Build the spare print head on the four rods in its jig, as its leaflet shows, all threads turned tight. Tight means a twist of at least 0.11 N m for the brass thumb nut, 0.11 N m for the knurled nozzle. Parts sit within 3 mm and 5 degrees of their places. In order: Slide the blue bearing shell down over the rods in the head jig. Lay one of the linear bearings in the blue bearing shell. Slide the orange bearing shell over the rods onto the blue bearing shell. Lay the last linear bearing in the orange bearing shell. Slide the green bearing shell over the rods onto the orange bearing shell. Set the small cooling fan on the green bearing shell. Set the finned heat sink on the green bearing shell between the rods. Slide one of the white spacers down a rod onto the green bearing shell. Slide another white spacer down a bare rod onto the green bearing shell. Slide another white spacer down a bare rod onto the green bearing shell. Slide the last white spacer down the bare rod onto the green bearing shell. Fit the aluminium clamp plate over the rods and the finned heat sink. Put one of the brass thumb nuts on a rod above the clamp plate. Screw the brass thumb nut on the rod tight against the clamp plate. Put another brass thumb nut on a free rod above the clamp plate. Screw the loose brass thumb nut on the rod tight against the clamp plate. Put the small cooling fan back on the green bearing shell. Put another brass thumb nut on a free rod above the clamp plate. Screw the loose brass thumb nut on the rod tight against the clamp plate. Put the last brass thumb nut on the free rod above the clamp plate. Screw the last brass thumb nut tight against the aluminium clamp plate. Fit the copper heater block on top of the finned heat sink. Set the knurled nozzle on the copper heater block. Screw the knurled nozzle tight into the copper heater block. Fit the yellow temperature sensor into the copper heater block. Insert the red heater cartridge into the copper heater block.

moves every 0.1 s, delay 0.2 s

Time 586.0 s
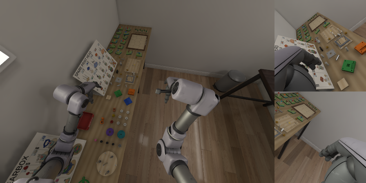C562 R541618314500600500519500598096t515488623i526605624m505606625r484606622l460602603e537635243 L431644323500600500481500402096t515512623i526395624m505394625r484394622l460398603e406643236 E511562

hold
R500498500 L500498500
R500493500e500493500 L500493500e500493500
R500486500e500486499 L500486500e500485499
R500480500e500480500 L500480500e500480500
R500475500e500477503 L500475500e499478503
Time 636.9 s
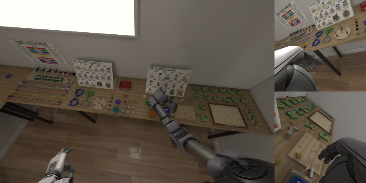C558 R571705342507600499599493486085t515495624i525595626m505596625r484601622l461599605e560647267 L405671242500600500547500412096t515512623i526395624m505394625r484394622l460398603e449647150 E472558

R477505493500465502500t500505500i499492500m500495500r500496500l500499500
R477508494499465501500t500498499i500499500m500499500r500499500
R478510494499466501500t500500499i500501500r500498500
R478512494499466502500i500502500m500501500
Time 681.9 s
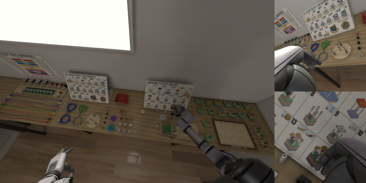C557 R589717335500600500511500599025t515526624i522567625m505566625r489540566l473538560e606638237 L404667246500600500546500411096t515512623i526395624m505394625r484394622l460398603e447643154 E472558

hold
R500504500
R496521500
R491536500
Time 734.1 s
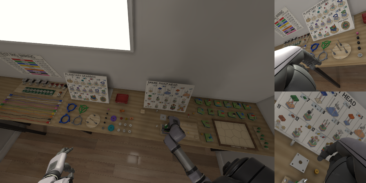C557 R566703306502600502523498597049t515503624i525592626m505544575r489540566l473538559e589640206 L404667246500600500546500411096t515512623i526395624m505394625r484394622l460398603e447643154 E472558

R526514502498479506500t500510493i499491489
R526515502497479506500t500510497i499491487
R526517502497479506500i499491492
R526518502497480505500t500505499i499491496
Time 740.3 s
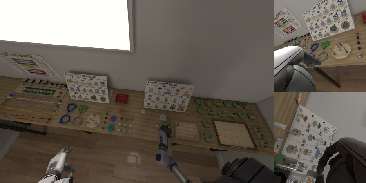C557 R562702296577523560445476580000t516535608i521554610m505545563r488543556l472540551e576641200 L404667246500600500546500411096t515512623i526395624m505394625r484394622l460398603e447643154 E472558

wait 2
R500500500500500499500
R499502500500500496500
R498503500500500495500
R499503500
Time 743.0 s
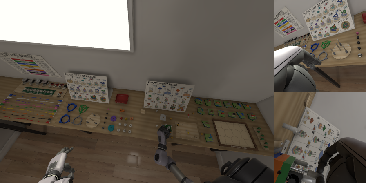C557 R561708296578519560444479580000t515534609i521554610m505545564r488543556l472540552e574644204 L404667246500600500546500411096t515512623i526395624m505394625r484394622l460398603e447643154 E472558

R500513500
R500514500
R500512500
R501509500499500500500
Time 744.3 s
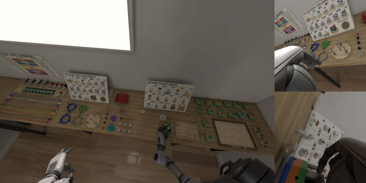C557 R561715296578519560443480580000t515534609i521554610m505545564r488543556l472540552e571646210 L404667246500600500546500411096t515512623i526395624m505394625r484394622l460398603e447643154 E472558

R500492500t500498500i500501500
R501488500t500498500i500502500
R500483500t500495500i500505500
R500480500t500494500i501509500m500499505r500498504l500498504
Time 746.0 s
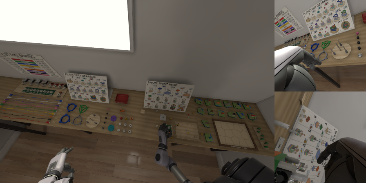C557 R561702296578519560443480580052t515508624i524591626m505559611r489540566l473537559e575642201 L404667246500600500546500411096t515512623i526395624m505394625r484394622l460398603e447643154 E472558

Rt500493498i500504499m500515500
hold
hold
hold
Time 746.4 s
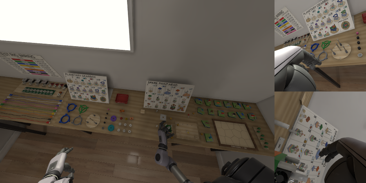C557 R561702296578519560443480580096t515489623i526606624m505605625r489540566l473537559e575642201 L404667246500600500546500411096t515512623i526395624m505394625r484394622l460398603e447643154 E472558

hold
R495497503495500507500t500509502i499493501m500497500
R490495507489501515500t500513502i499489501m500493500
R486498509484501521500t500514501i499488501m500490500
R484503511481501524500t500512500i499490500m500490500
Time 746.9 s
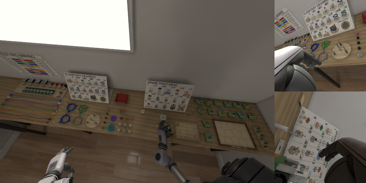C557 R560702297576528559445480581095t515492624i525601625m505604625r489540566l473537559e575641200 L404667246500600500546500411096t515512623i526395624m505394625r484394622l460398603e447643154 E472558

R484507511480501525500t500510500i499490500m500490500
R484508512481501526500t500510500i499490500m500490500
R486509512482502525500t500511500i499490500m500489500
R488510511483502524500t500511500i499490500m500489500
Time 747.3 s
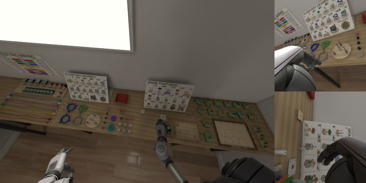C557 R553705301560566544453485587065t515508624i524586625m505591625r489540566l473537559e572640196 L404667246500600500546500411096t515512623i526395624m505394625r484394622l460398603e447643154 E472558

R491511509484502523500t500510500i499489500m500489500
R492512509483501523500t500509500i499489500m500489500
R493513510484501523500t500507500i500495500m500489500
R495512509485501522500t500503500i500496500m500495500
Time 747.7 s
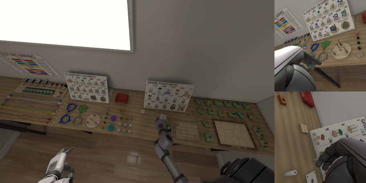C557 R547711305533592523459491591038t515521625i523573626m505577625r489540566l473537559e568642199 L404667246500600500546500411096t515512623i526395624m505394625r484394622l460398603e447643154 E472558

R501511506486501518500t500503500m500495500
R506508504490500513500t500507498i500495499m500497499
R508504501494500508500t500501500i500499500m500499500
R505502499m500499500
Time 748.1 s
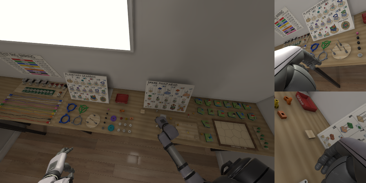C557 R545715307507600505461498592027t515526625i522567626m505569625r489540566l473537559e576645209 L404667246500600500546500411096t515512623i526395624m505394625r484394622l460398603e447643154 E472558

hold
hold
hold
R495520498
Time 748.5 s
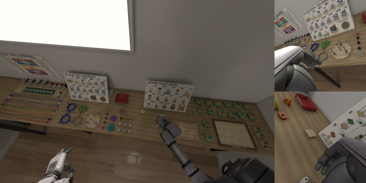C557 R547716308500600500461500592024t515527625i522566625m505566625r489540566l473537559e582645212 L404667246500600500546500411096t515512623i526395624m505394625r484394622l460398603e447643154 E472558

R490537497
R491529497
hold
hold
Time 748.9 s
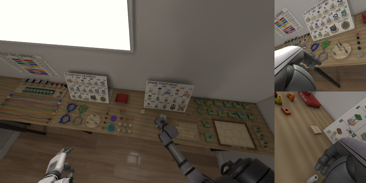C557 R544726307500600500461500592024t515527625i522566625m505566625r489540566l473537559e578646214 L404667246500600500546500411096t515512623i526395624m505394625r484394622l460398603e447643154 E472558

hold
Rt500502500i500498500m500499500
Rt500506500i499495500m500495500
Ri499494500
Rt500505500i499494500m500495500
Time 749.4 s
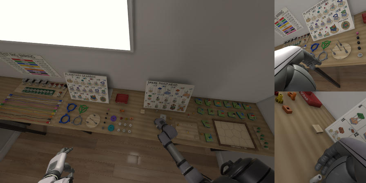C557 R544727307500600500461500592023t515528625i522566626m505566625r489540566l473537559e577646214 L404667246500600500546500411096t515512623i526395624m505394625r484394622l460398603e447643154 E472558

Rt500505500i499494500m500495500
Rt500505500i499494500m500495500
Rt500505500i499494500m500495500
Rt500500499i499494499m500495500
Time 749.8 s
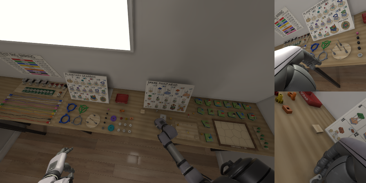C557 R544727307500600500461500592009t515534625i521558626m505559625r489540566l473537559e577646214 L404667246500600500546500411096t515512623i526395624m505394625r484394622l460398603e447643154 E472558

Rt500504498i500497498m500499499
Rt501510497i500497498m500498498r500500499l500500499
Rt501515496i500496499m500497498r500500497l500500497
Ri500495498m500496498
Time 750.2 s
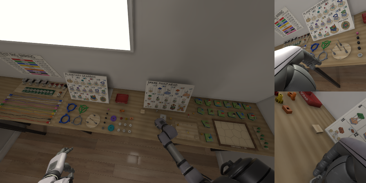C557 R544727307500600500461500592004t515535625i521553626m505555626r489540566l473537559e577646214 L404667246500600500546500411096t515512623i526395624m505394625r484394622l460398603e447643154 E472558

Rt501511496i499493497m500494497r500500497l500500497
Rt501510497m500492497r500500497
Ri500495499l500500498
Rm500493497r500500497l500500498
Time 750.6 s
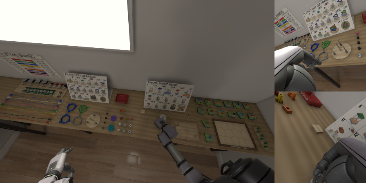C557 R544727307500600500461500592001t515539624i521553625m505557625r489540562l473537556e577646214 L404667246500600500546500411096t515512623i526395624m505394625r484394622l460398603e447643154 E472558

hold
R501498501r500501497l500501498
R506486507500502500500
R513472515500503500500
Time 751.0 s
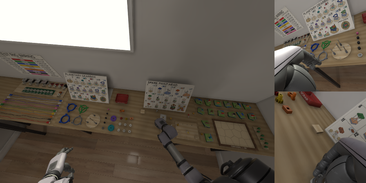C557 R544727307500600500461500592001t515539624i521553625m505556626r489540559l473537554e577646214 L404667246500600500546500411096t515512623i526395624m505394625r484394622l460398603e447643154 E472558

R525462524500505500500r500501499l500501499
R536460525500508500500
R543459513500511500500
R543461495500511500500r500501499l500501499
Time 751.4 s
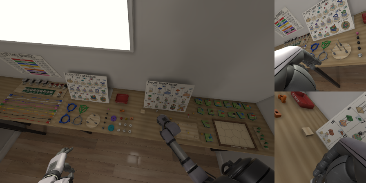C557 R550717312500600500465500594001t515539624i521553625m505556625r488541557l473539552e584645216 L404667246500600500546500411096t515512623i526395624m505394625r484394622l460398603e447643154 E472558

R537469478500510500500
R528479470500508500500
R517494473500506500500
R509504482
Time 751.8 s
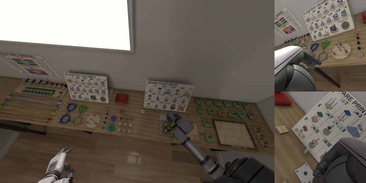C557 R567700312500600500480500598001t515539624i521553625m505556625r488542555l472540551e607635216 L404667246500600500546500411096t515512623i526395624m505394625r484394622l460398603e447643154 E472558

R503506492
R501503497
hold
hold
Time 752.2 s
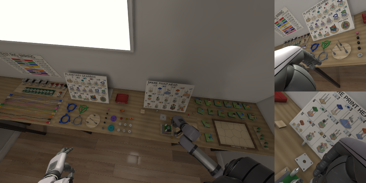C557 R572700304499600500485500599001t515539624i521553625m505556625r488543555l472540551e612629210 L404667246500600500546500411096t515512623i526395624m505394625r484394622l460398603e447643154 E472558

R500500500501500499500
R500501500502500499500
R500502499504500499500
R500502499505500498500
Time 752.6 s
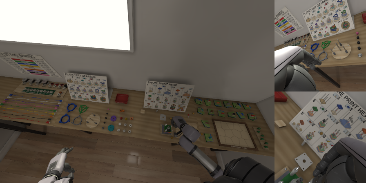C557 R572700304500600501485499599001t515539624i521553625m505556625r488543555l472540551e612629209 L404667246500600500546500411096t515512623i526395624m505394625r484394622l460398603e447643154 E472558

R500503500
R500505500
R500505500501500500500
R500505500
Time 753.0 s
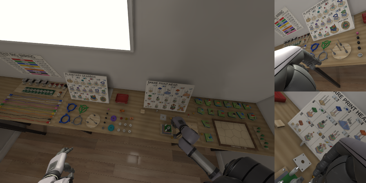C557 R572701304502600506485494599001t515539624i521553625m505556625r488543555l472540551e609630207 L404667246500600500546500411096t515512623i526395624m505394625r484394622l460398603e447643154 E472558

R500506500i500496498m500493496
R500506500
R500505500
R500505500
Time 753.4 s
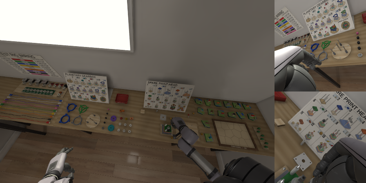C557 R572704304502600507485494599001t515538624i521552625m505556625r488543555l472540551e608631206 L404667246500600500546500411096t515512623i526395624m505394625r484394622l460398603e447643154 E472558

R500505500
R500504500
hold
R500500500
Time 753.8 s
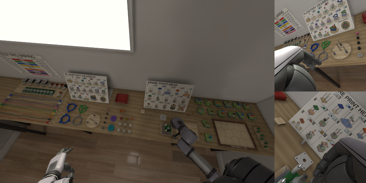C557 R572705304502600507485493599001t515538624i521552625m505556625r488543555l472540551e606632206 L404667246500600500546500411096t515512623i526395624m505394625r484394622l460398603e447643154 E472558

hold
hold
Rt501511496i500498499
hold
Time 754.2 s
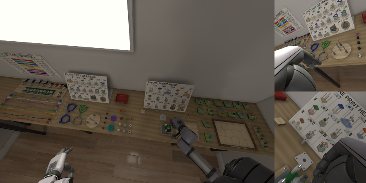C557 R572705304502600507485494599000t515538624i521552625m505556624r488543555l472540551e606632206 L404667246500600500546500411096t515512623i526395624m505394625r484394622l460398603e447643154 E472558

hold
R501499498502500499500
R500497497504500499500
hold
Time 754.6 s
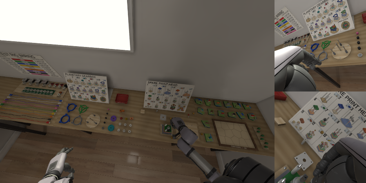C557 R572705304502600507485493599001t516539624i521553625m505556625r488543555l472540551e606632206 L404667246500600500546500411096t515512623i526395624m505394625r484394622l460398603e447643154 E472558

hold
hold
hold
hold
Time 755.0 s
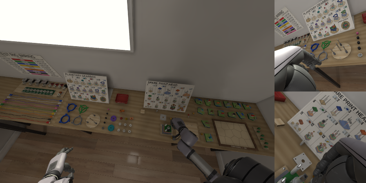C557 R572704303503599510485490598001t516539624i521553625m505556625r488543555l472540551e606631205 L404667246500600500546500411096t515512623i526395624m505394625r484394622l460398603e447643154 E472558

R500501500
R500503500
R500504500
R500504500
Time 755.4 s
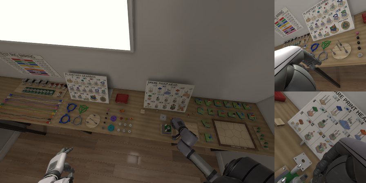C557 R572705303503599510485490598001t516539624i521553625m505556625r488543555l472540551e606631205 L404667246500600500546500411096t515512623i526395624m505394625r484394622l460398603e447643154 E472558

hold
hold
Rt499510496
hold
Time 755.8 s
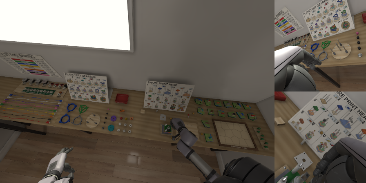C557 R572706303503599510485490598001t516539624i521553625m505556625r488543555l472540551e605632205 L404667246500600500546500411096t515512623i526395624m505394625r484394622l460398603e447643154 E472558

R500501500
R500505500
R500509500
R500512499
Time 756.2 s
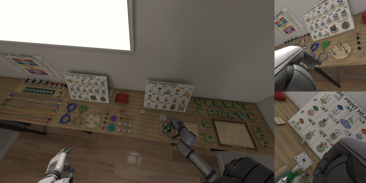C557 R572706303503599510485490598001t515539624i521553625m505556625r488543555l472540551e605632205 L404667246500600500546500411096t515512623i526395624m505394625r484394622l460398603e447643154 E472558

R500513499
R500512500
R500509500
R500506500
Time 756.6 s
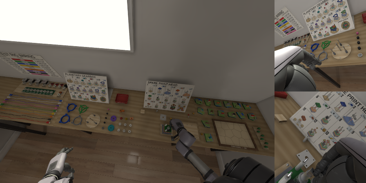C557 R572711303503599510485490598001t515539624i521553625m505557625r488543555l472540551e603634205 L404667246500600500546500411096t515512623i526395624m505394625r484394622l460398603e447643154 E472558

R500503500
hold
hold
hold
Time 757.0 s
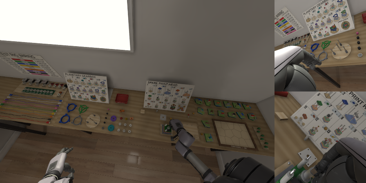C557 R572714303503599510485490598001t515539624i521553625m505557625r488543555l472540551e602635206 L404667246500600500546500411096t515512623i526395624m505394625r484394622l460398603e447643154 E472558

hold
Rt500505499i500499500m500496498
Rt500501500i500499500m500499500
R501498500t500499500i500501500m500501500
R501496500
R500492499t500499500i500501500m500501500
R500488499i500502500m500501500
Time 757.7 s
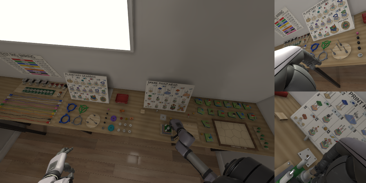C557 R572713303503599510485490598003t515537624i521553625m505558625r488543555l472540551e602634206 L404667246500600500546500411096t515512623i526395624m505394625r484394622l460398603e447643154 E472558

R500483500t500495500i501506500m500505500r500500501
R500482501t500493500i501512500m500508500r500498505l500499504
R500488500t500494500r500499505
Rt500496500i500505500m500502500r500499505l500499505
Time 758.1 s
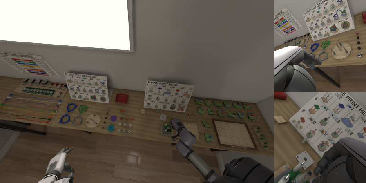C557 R572707303503599510485490598011t515534624i521558625m505562625r488542556l472540551e604633205 L404667246500600500546500411096t515512623i526395624m505394625r484394622l460398603e447643154 E472558

R500500500m500499500r500499506l500499504
Ri500499500m500498500l500499504
Rt500498500i500500501m500500499
R509501510500505500500i500501500m500501500r500500501
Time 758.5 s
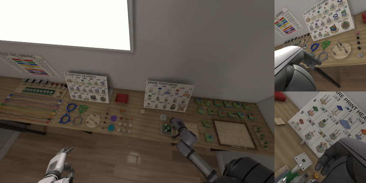C557 R572705303503599510485490598021t515529624i522566625m505566625r489540564l473538557e606632205 L404667246500600500546500411096t515512623i526395624m505394625r484394622l460398603e447643154 E472558

R520503523499512500500r500500501
R515506534498522500500
R498510539498532501500
R480512540498539502500
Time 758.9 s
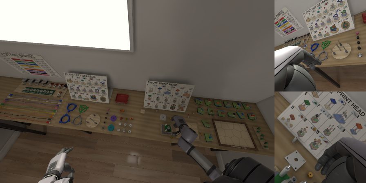C557 R578706310504600509497491600024t515528624i522566625m505566625r489540566l473538559e608632209 L404667246500600500546500411096t515512623i526395624m505394625r484394622l460398603e447643154 E472558

R471511537498539502500
R465511534498539502500
R461512533498540502500
R461510530499537502500
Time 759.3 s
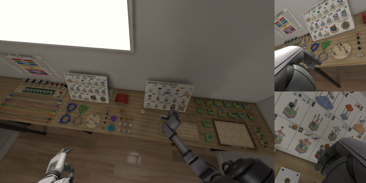C557 R570711326504600503550495586024t515528624i522566625m505566625r489540566l473538559e586646224 L404667246500600500546500411096t515512623i526395624m505394625r484394622l460398603e447643154 E472558

R463508526500533502500
R471507518499525502500
R478505514499519501500
R488503508500511500500
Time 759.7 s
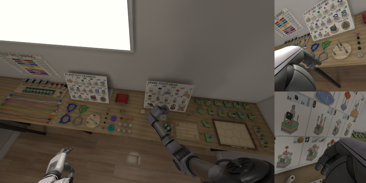C557 R554716338501600501587499550024t515527624i522566625m505566625r489540566l473538559e559650246 L404667246500600500546500411096t515512623i526395624m505394625r484394622l460398603e447643154 E472558

R495501502
hold
hold
R498520507
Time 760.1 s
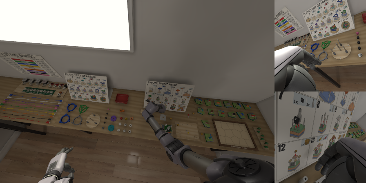C557 R550717340500600500593500538024t515527624i522566625m505566625r489540566l473538559e551647255 L404667246500600500546500411096t515512623i526395624m505394625r484394622l460398603e447643154 E472558

R496538511
R497529509
R499509503
R500501500500500501500
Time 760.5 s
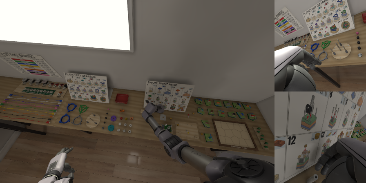C557 R549726343501600500593500538024t515527624i522566625m505566625r489540566l473538559e548645261 L404667246500600500546500411096t515512623i526395624m505394625r484394622l460398603e447643154 E472558

hold
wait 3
R500500499
hold
hold
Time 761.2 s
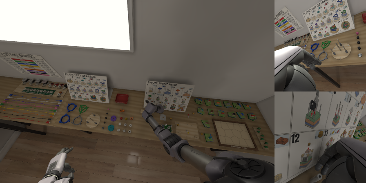C557 R549727344500600500593500538024t515527624i522566625m505566625r489540566l473538559e548645263 L404667246500600500546500411096t515512623i526395624m505394625r484394622l460398603e447643154 E472558

hold
Rt500502500i500499500m500498500
Rt500505500i500496500m500495500
Rm500495500
Rt500504500i500496500m500495500
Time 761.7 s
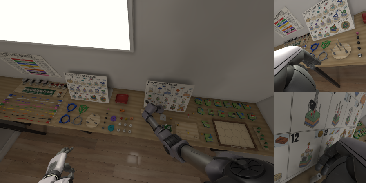C557 R549727343500600500593500538022t515529624i522566625m505565625r489540566l473538559e548645263 L404667246500600500546500411096t515512623i526395624m505394625r484394622l460398603e447643154 E472558

Rt500504500i500496500m500495500
Rt500504500i500496500m500495500
Rt500504500i500496500m500495500
Rt500504500i500496500m500495500
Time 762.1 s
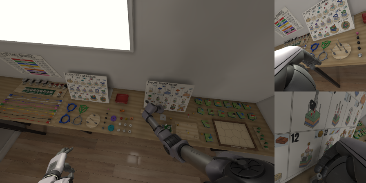C557 R549727343500600500593500538010t515534624i522560625m505558625r489540566l473538559e548645263 L404667246500600500546500411096t515512623i526395624m505394625r484394622l460398603e447643154 E472558

Rt500504500i500495500m500494500
Rt500501500i500499500m500499500
Rt501506498i500498499m500498498r500500499
Rt501511496i500497498m500497497r500500497l500500497
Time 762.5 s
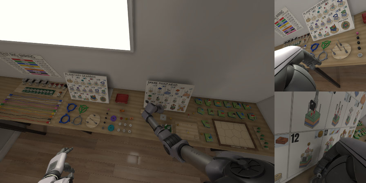C557 R549727343500600500593500538004t515536625i521557626m505554626r489540566l473538559e548645263 L404667246500600500546500411096t515512623i526395624m505394625r484394622l460398603e447643154 E472558

Rt501512496i500495498m500495497
Ri500494498r500500497
Ri499492498m500495498r500500497l500500498
Rr500500497l500500498
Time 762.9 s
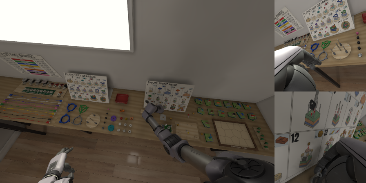C557 R549727343500600500593500538002t515539624i521558625m505553625r489540563l473538556e548645263 L404667246500600500546500411096t515512623i526395624m505394625r484394622l460398603e447643154 E472558

Ri499491497m500498499r500500497l500500498
R500497499
R502485496500499500500m500499500r500501497l500501498
R505472490500497500500
